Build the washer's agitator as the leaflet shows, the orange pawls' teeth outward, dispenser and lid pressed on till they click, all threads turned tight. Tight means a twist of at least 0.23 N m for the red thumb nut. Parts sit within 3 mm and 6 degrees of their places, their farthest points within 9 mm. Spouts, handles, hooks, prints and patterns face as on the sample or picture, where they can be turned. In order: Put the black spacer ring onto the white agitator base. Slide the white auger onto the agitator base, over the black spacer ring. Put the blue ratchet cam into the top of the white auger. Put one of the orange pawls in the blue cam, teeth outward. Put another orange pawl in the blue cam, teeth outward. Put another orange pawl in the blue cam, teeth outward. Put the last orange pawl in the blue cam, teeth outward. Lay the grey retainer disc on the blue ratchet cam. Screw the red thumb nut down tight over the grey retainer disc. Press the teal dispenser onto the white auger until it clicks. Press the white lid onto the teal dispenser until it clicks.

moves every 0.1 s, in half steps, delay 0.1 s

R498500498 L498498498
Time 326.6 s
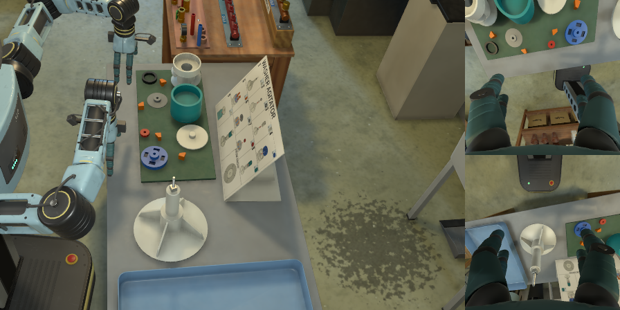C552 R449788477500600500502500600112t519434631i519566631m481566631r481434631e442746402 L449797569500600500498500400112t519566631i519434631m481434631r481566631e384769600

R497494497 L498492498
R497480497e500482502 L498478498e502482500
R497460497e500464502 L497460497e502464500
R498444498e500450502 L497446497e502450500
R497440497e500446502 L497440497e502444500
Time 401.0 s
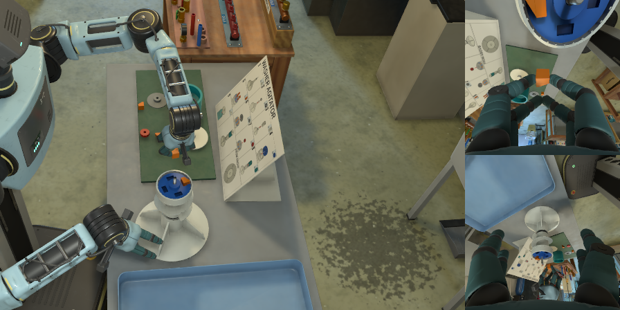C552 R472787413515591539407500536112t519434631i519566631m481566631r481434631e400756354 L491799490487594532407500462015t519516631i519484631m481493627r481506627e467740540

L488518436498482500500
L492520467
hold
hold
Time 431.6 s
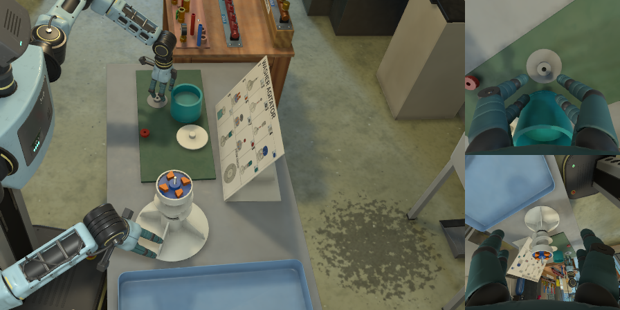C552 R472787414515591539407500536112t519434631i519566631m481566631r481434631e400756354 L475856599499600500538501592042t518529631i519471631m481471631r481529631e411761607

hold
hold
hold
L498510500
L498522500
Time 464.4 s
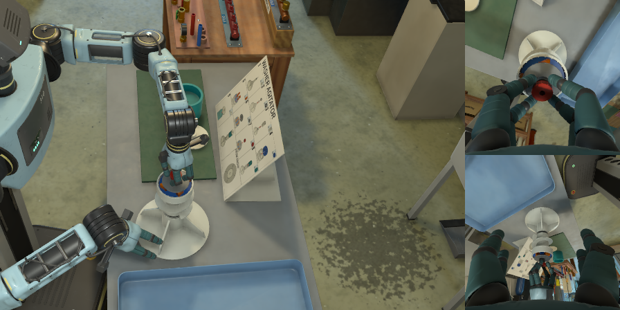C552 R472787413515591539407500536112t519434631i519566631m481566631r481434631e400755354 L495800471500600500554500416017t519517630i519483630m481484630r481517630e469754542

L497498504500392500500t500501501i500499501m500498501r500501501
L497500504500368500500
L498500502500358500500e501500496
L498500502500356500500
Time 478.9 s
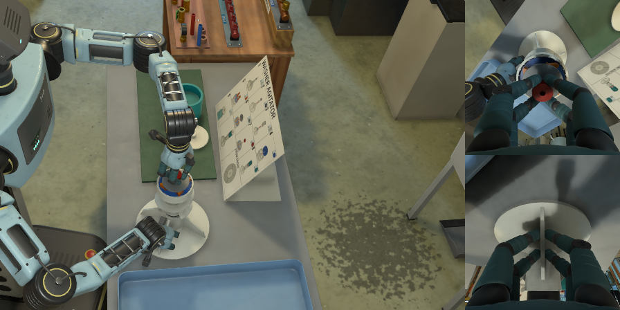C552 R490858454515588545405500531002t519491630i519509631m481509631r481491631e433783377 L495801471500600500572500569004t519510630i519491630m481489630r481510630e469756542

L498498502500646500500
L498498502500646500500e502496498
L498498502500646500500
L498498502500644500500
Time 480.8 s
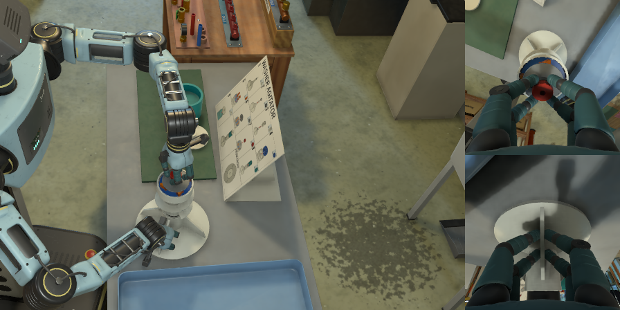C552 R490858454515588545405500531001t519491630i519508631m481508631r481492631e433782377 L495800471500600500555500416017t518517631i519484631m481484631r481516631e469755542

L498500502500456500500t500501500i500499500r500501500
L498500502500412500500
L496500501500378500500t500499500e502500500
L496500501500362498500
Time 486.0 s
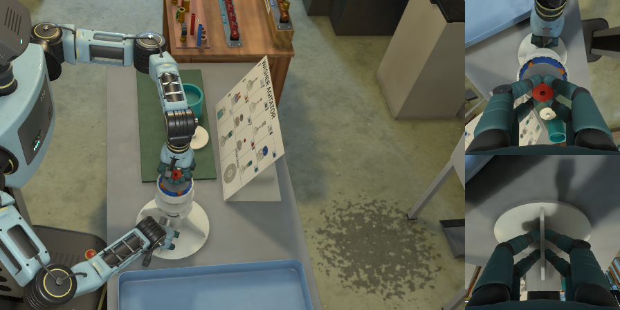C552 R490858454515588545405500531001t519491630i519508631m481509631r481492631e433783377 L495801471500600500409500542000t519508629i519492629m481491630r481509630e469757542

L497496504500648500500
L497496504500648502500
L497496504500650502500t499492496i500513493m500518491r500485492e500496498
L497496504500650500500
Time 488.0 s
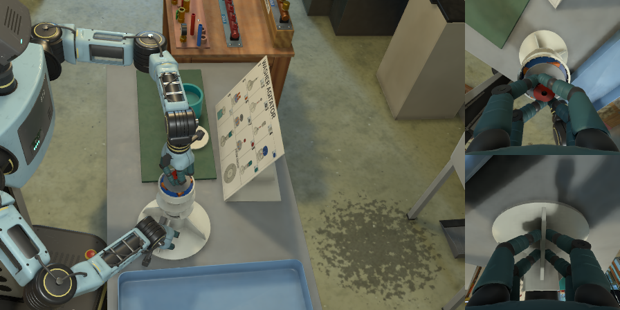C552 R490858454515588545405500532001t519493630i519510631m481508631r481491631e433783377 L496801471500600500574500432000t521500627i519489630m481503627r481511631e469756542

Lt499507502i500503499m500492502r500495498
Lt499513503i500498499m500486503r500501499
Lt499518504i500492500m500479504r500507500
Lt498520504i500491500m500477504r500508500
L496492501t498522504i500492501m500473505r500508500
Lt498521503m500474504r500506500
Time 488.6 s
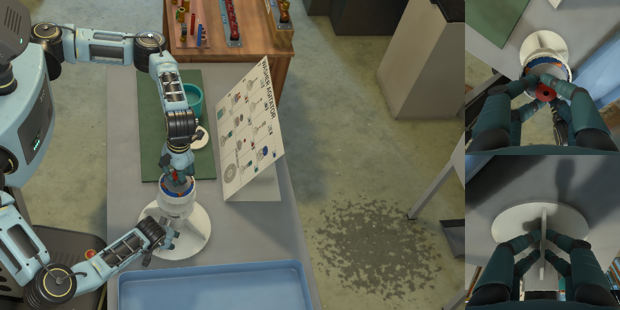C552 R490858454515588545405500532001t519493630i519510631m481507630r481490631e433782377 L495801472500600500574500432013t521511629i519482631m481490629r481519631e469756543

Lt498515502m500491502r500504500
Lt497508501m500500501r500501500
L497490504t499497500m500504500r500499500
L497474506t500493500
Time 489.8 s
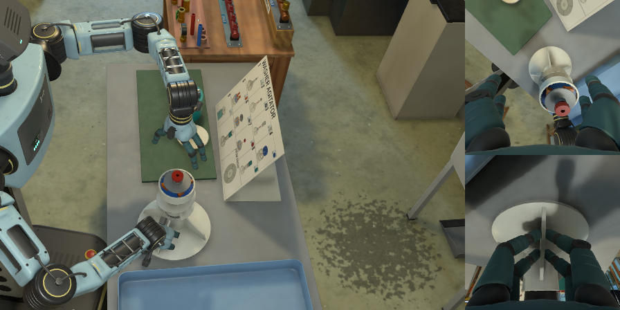C552 R490858454515588545405500532001t519493630i519510631m481508631r481491631e433783377 L496796495501600499587499451112t518574626i519427627m481427627r481573626e463755567

L498532649502454502500
L498536649502454500500
L499538647502454500500
L499540645502452500500e422504584
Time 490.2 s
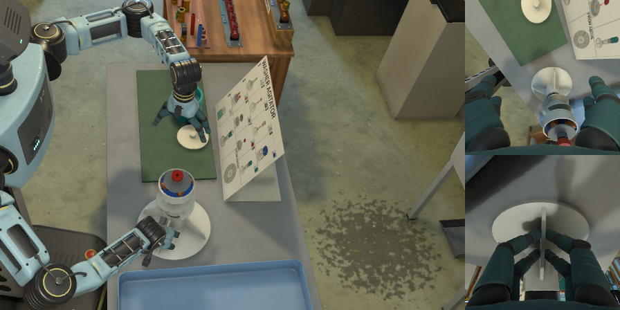C552 R490858454515588545405500532001t519493630i519509631m481508631r481491631e433783377 L496801519500600499597499475112t518575625i519425625m481425626r481575625e452758584

L499542645502452500500
L499546643502454500500
L499548643502454500500
Ri500482491 L499550641502454500500
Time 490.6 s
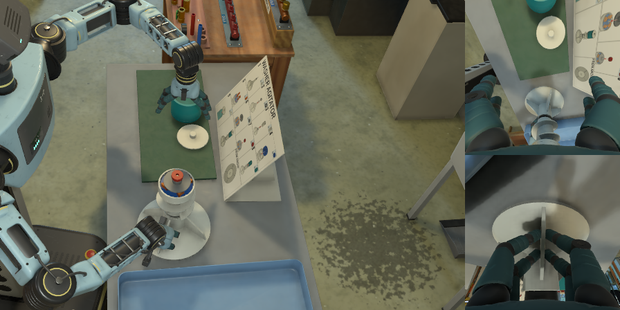C552 R490858454515588545405500532001t519492630i519509631m481508631r481491631e433783377 L497808542500600499600500500112t518575625i519425625m481425626r481575625e439759596

L500554639502454500500
L500556637502454500500
L500562635502454500500
L498566633502454500500
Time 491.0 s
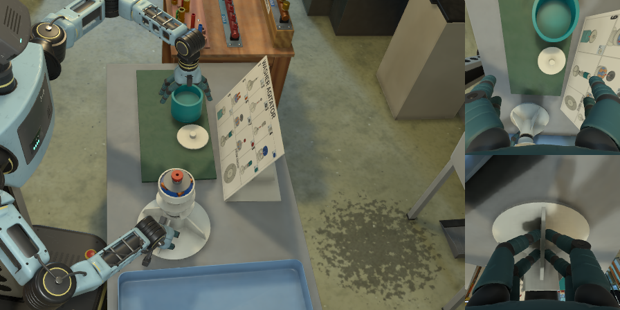C552 R490858454515588545405500532001t519492630i519509631m481508631r481491631e433783377 L497817565500600499597500526112t518575625i519425625m481425626r481575625e429759602

L497574627502454500500
L499582617502454498500
L498582594502460498500
L498574564502468498500
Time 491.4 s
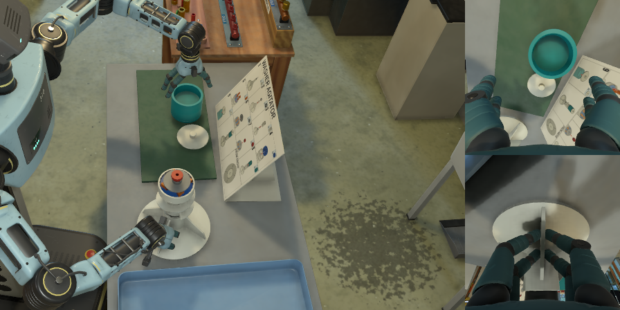C552 R490858454515588545405500531001t519492630i519509631m481508631r481491631e433783377 L497830585499600500587501550112t518575625i519425625m481425626r481575625e424761604

L498556534500478498500
L498532514
hold
hold
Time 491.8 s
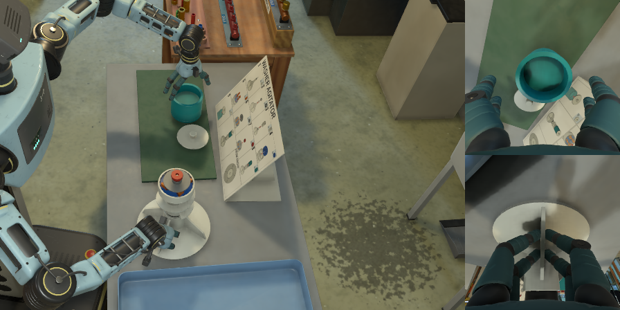C552 R490858455515588545405500531001t519492630i519509631m481508631r481491631e433783377 L497839591500600500580500560112t518575625i519425625m481425626r481575625e424762603

hold
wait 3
L499498494
hold
hold
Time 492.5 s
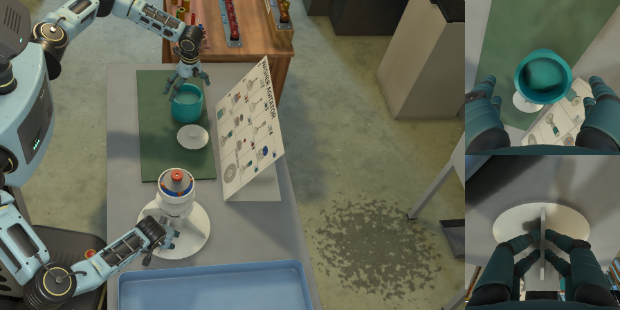C552 R490858455515588545405500531001t519492630i519509631m481508631r481491631e433783377 L497839591500600500580500560112t518575625i519425625m481425626r481575625e425762603

hold
hold
L498514498
L500530500
L500542500
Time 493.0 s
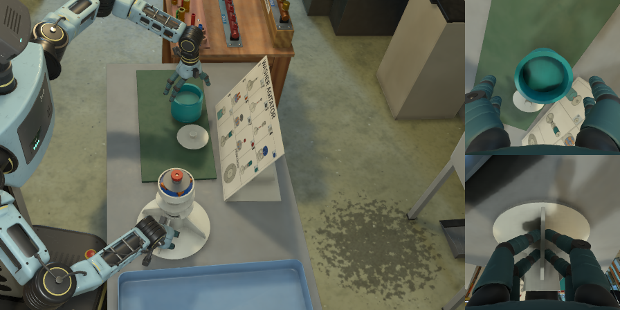C552 R490858455515588545405500531001t519492630i519509631m481508631r481491631e433783377 L498840591500600500580500560112t518575625i519425625m481425626r481575625e425763603

L498544500502500500500
L498540498
L496536497
L498524498
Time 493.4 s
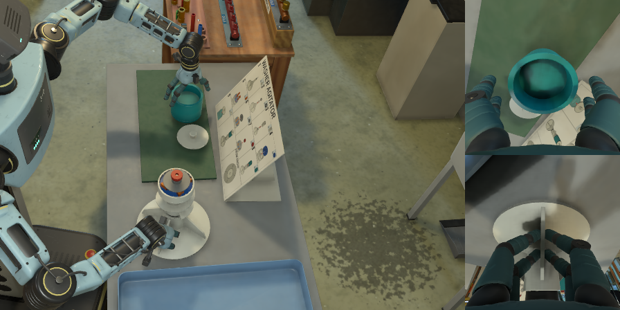C552 R490858455515588545405500531001t519492630i519509631m481508631r481491631e433783377 L498847591500600500580500560112t518575625i519425625m481425626r481575625e427765602

L498512500
L498504500
Lt500495503i500505503m500506503r500495503
Lt500489506i500511506m500512506r500489506
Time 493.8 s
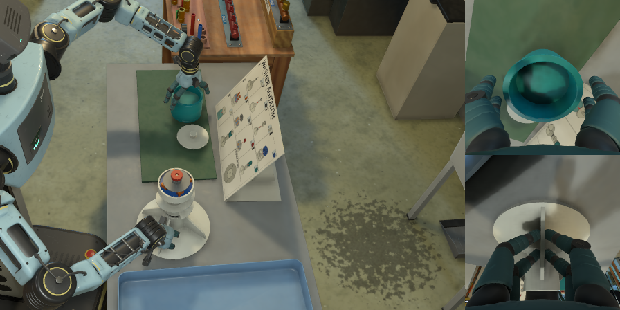C552 R490858455515588545405500531001t519492630i519509631m481508631r481491631e433783377 L498850591500600500580500560112t518575625i519425625m481425626r481575625e427765602

Lt500489505i500511505m500512505
Lt500490503i500511503m500510503r500490503
Lt500493501i500508501m500508501r500492501
Lt500499501i500507501m500506501
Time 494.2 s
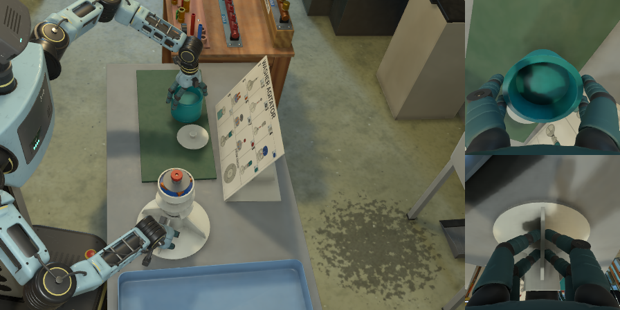C552 R490858455515588545405500531001t519492630i519509631m481508631r481491631e433783377 L498850591500600500580500560111t518563631i519436631m481437631r481564631e427765602

Lt500493502i500511503m500511503r500490503
Lt500478504i500532504m500532504r500469505
Lt500464503i500551500m500551500r500449501
Lt500462501i500555497m500555497r500445498
Lt500466501i500553497m500553497r500448498
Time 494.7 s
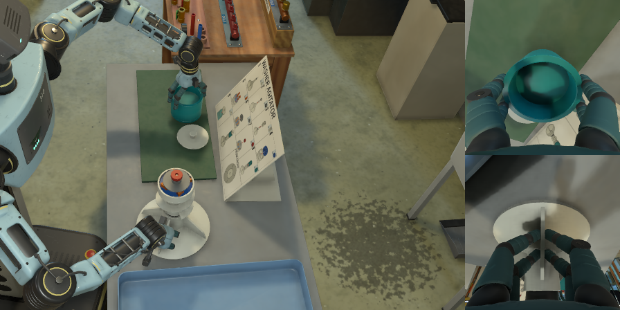C552 R490858454515588545405500531001t519492630i519509631m481508631r481491631e433783377 L498849591500600500580500560102t519559632i519441631m481441632r481559632e427765602

Lt499469502i500549498m500549498r500452499
Lt499473502i500545500m500545500r500456500
Lt499475503i500542501m500542501r500460501
Lt499477503i500539502m500539502r500463502
Lt499478503i500537502m500537502r500465502
Lm500536502r500466502
L498492498t499478503i500536502
L498476498
L499448490
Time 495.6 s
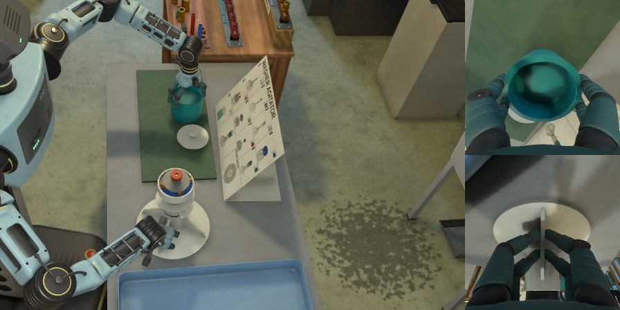C552 R490858455515588545405500531001t519492630i519509631m481508631r481491631e433783377 L498849591500600500580500560102t519558631i519441631m481441632r481559632e427765602

L499416480
L497394461
L496384441
L496382423e504474503
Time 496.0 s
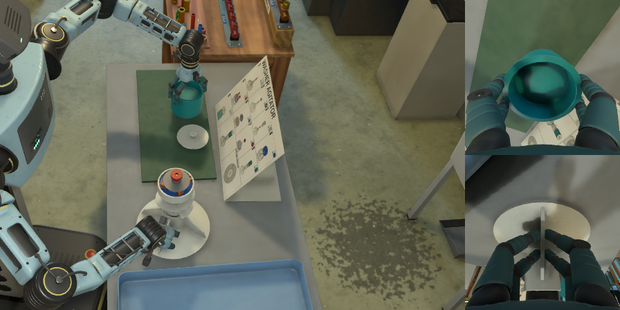C552 R490858455515588545405500531001t519492630i519509631m481508631r481491631e433783377 L498837588500600500580499560102t519558631i519441631m481441632r481559632e425762603

L496386411
L495394400
L494400394
L495404388
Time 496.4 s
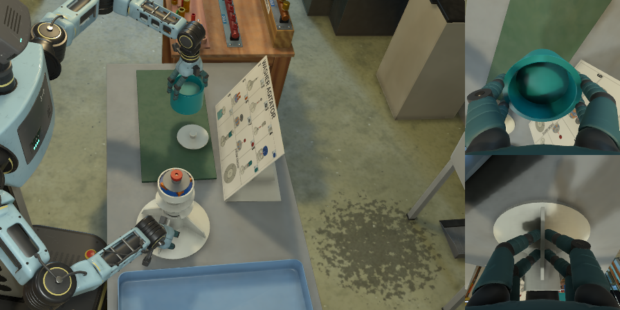C552 R490858455515588545405500531001t519492630i519509631m481508631r481491631e433783377 L498819574501600501580499560102t519558631i519441631m481441632r481559632e427758603

L495408384
L496412380
L496416378
L496420376
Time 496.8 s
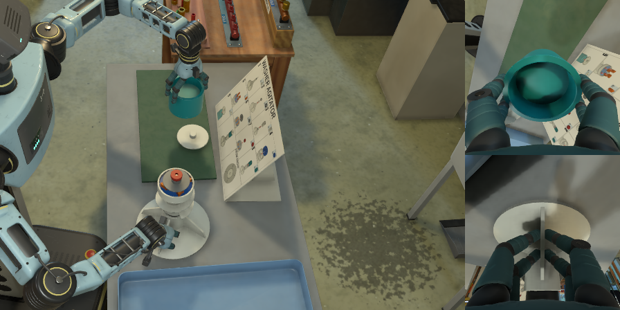C552 R490858455515588545405500531001t519492630i519509631m481508631r481491631e433783377 L497805556500600501580499560102t519558631i519441631m481441632r481559632e436757598

L496422376
L495426374e575476437
L495428374
L495432372
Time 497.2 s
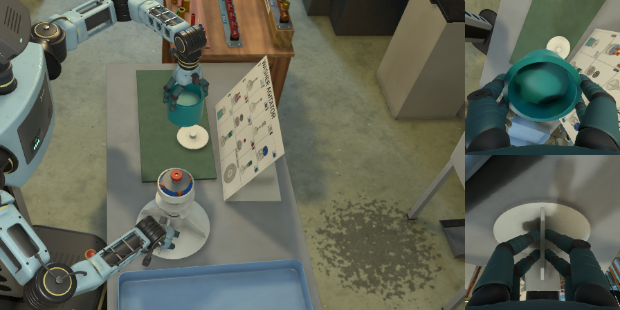C552 R490858455515588545405500531001t519492630i519509631m481508631r481491631e433783377 L497793536500600501580500560102t519558631i519441631m481441632r481559632e448754589

L495434372
L495438370e562454411
L493440368e555446406
L493444368e545434401
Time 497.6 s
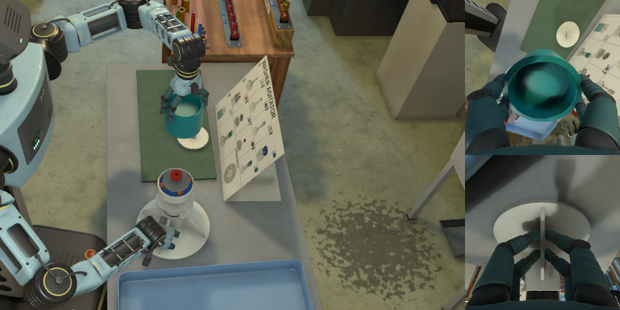C552 R490858454515588545405500531001t519492630i519509631m481508631r481491631e433783377 L497783515500600501580500560102t519558631i519441631m481441632r481559632e459748575

L494446366e538438396
L494452366e533448387
L494460364e528462381
L496474366e522476380
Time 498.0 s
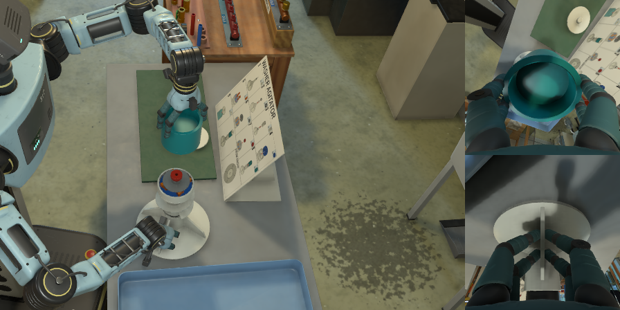C552 R490858454515588545405500531001t519492630i519509631m481508631r481491631e433783377 L496775494500600501580500560102t519558631i519441631m481441632r481559632e465739557

L495490374e515486387
L496510397e510500407
L495526429i501536502m501536502r501466503e506508438
L497528459
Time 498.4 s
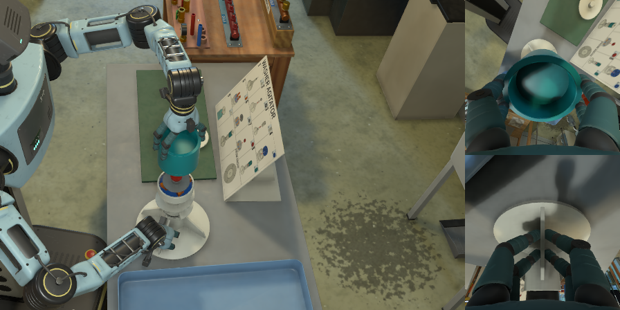C552 R490858454515588545405500531001t519492630i519509631m481508631r481491631e433783377 L496774474499600501580500560102t519558631i519441631m481441632r481559632e467737541

L498520484
hold
Lt499477503i501537502m501537502r501466502
Li501537502m501537502r501466502
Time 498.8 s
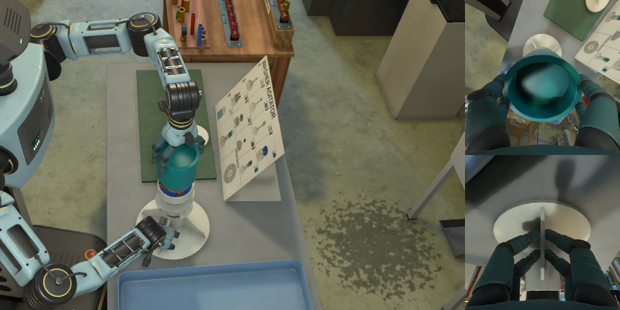C552 R490858454515588545405500531001t519492630i519509631m481508631r481491631e433783377 L496777471500600500580500560102t519558631i519441631m481441632r481559632e467738539

L497498504498500500500i501537502m501537502r501466502
Li501537502m501537502r501466503
Li501537502m501537502r501466503
L498500502i501537502m501537502r501466503
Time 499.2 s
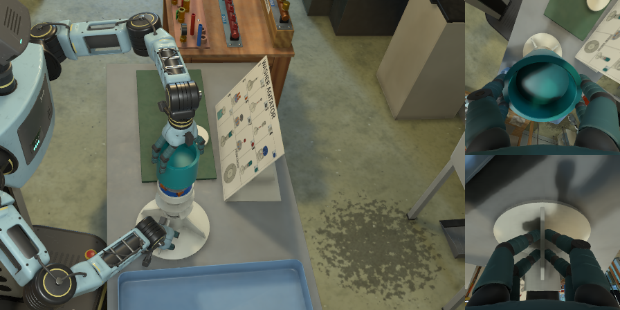C552 R490858454515588545405500531001t519492630i519509631m481508631r481491631e433783377 L496777471500600500580500560101t519558631i519441631m481441632r481559632e467738540

L498514502i501537502m501537502r501466502
L496532501i501537502m501537502r501466502
L496550501i501537502m501537502r501466502
L496560501i501537502m501537502r501466503
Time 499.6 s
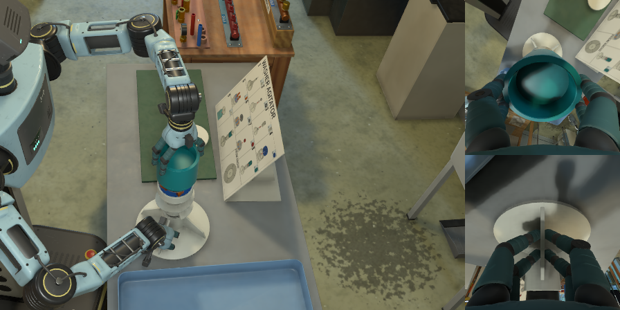C552 R490858454515588545405500531001t519492630i519509631m481508631r481491631e433783377 L496781471500600500580500560101t519558631i519441631m481441632r481559632e468741541

L496554501i501537502m501537502r501466503
L496540503i501537502m501537502r501466503
L496526503i501537502m501537502r501466502
L497520504i501537502m501537502r501466502
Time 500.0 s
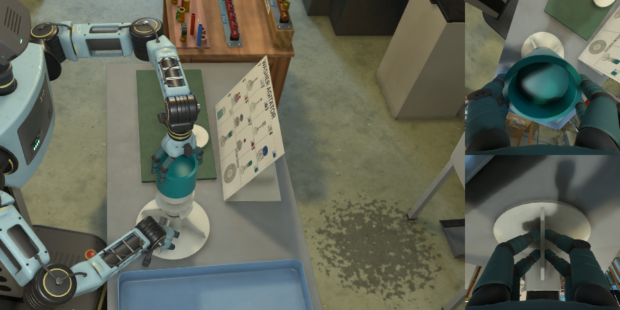C552 R490858454515588545405500531001t519492630i519509631m481508631r481491631e433783377 L496789471500600500580500560101t519558631i519441631m481441632r481559632e468744542

L498518502i501537502m501537502r501466502
L498518502i501537502m501537502r501466503
L498518502i501537502m501537502r501466503
L498518502i501537502m501537502r501466503
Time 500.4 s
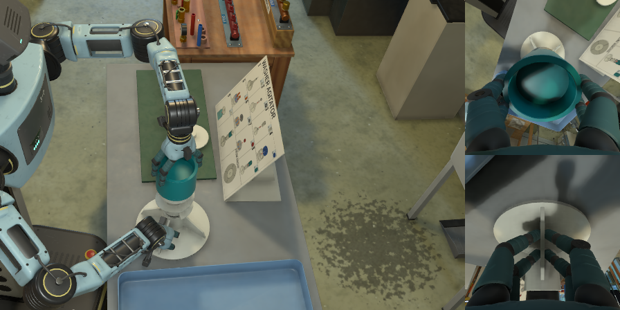C552 R490858454515588545405500531001t519492630i519509631m481508631r481491631e433783377 L496792471500600499580500560102t519558631i519441631m481441632r481559632e468746542

L498524502i501537502m501537502r502466503
L498530502i502537502m502537502r502466503
Lt500477503r500464502
L500528502
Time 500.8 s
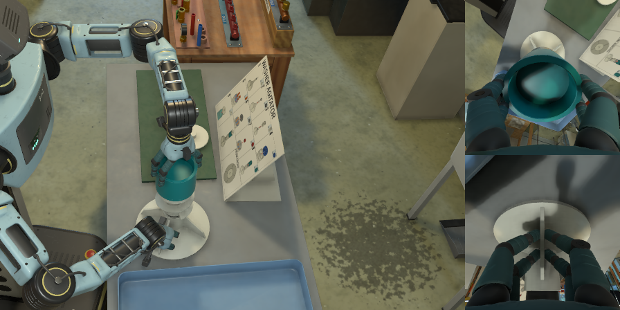C552 R490858454515588545405500531001t519491630i519508631m481508631r481491631e433783377 L496792471501600499580500560102t519559631i519441631m481441632r481559632e469746542

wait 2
L500518502e500502502
L500508502e500498498
L500500502e498494502
L498492502500500500500
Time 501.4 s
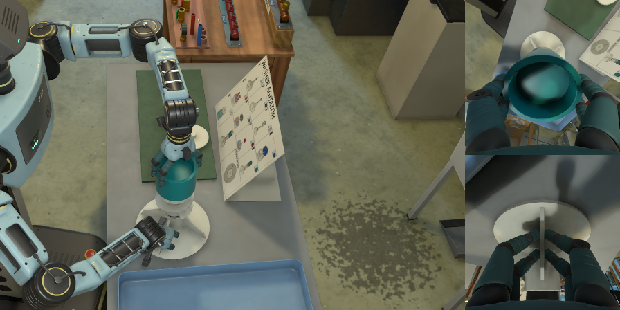C552 R490858454515588545405500531001t519491630i519508631m481508631r481491631e433783377 L496792471500600500580500560102t519559631i519441631m481441632r481559632e468745542

L498490502t499478503i500536502m500536502r500465503
hold
hold
L496492501
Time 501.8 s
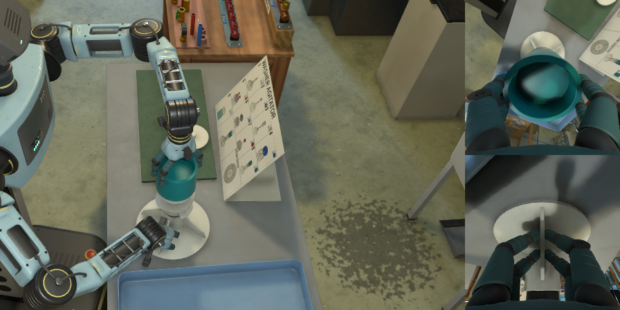C552 R490858454515588545405500531001t519491630i519508631m481508631r481491631e433783377 L496792471500600500580500560101t519558631i519441631m481441632r481559632e468745542

Ri500484492m500485493
hold
L496494501t500489502i500518503m500518503r500482503
Lt500499500i500499500m500499500r500500499
Lt500502500i500498500m500498500r500502500
Lt500504500i500496500m500496500r500504500
Lt500511497i500491497m500491497r500510497
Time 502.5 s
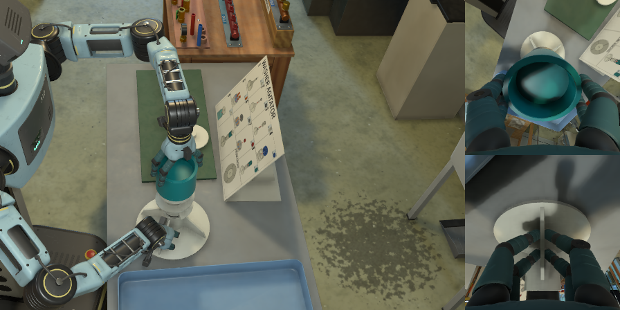C552 R490858454515588545405500531001t519491630i519508631m481508631r481491631e433783377 L496791471500600499580500560107t519561631i519438631m481438631r481561631e468745542

Lt499517493i500484493m500485494r500515493
Lt499512494i500488494m500489494r500511494
Lt499506497i500493497
hold
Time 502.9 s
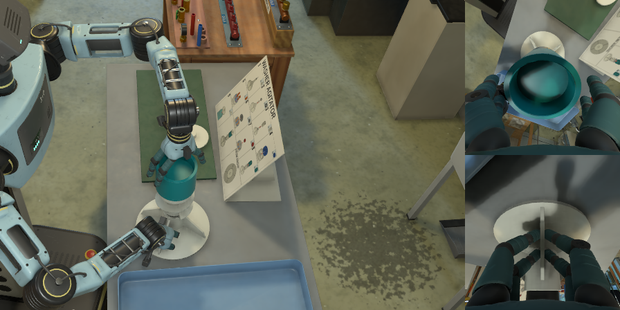C552 R490858454515588545405500531001t519491630i519508631m481508631r481491631e433783377 L496791471500600499580500560112t519576625i519425626m481426626r481574626e468745542

Lm500499500r500501500
L498490502i500501500
L498476502
L497456506
L498438512
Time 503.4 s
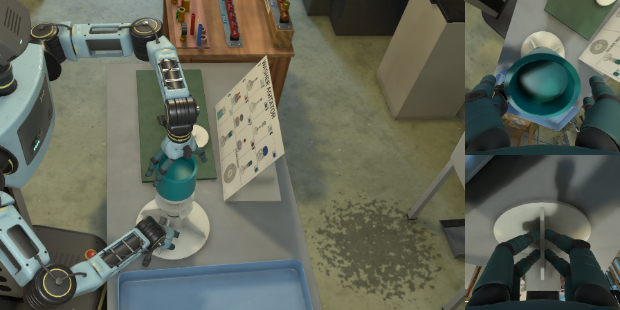C552 R490858454515588545405500531001t519491630i519508631m481508631r481491631e433783377 L496789471500600499580500560112t518576625i519425626m481424626r481575626e468744542

L501432534t500487505i500512505m500513505r500488505
L507436566
L511454598t500489505m500512505r500489505e488484575
L516476623t500490502i500510502m500510502r500491502e483496597
